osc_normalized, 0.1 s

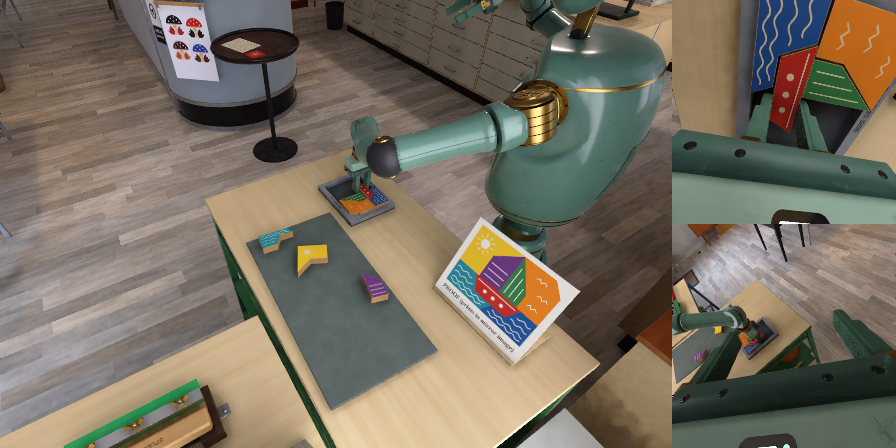R 417 -129 479, 65 57 -50, 61 -79 -12, 110. L 476 244 32, 1 1 -100, 37 93 2, 28. Base. Camera -83 1096 849, 44 -56 -70, -79 -61 -1

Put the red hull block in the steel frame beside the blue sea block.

[0.000, 0.000, 0.000, 0.000, 0.000, 0.000, -1.00, 0.000, 0.000, 0.000, -0.009, -0.009, 0.000, 0.21, 0.000, 0.000, 0.000]
